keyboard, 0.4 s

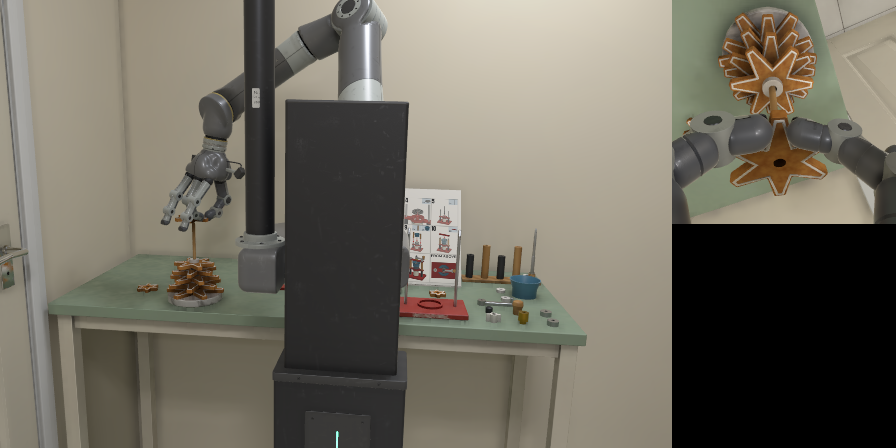R -330 271 1407, -17 98 -2, -51 -10 -85, 9, tips 0 -20 159, 30 94 176, 0 12 161, -30 93 177. Base. Camera 491, 0 19 98, 100 -2 0

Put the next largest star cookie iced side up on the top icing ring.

> f25 x9
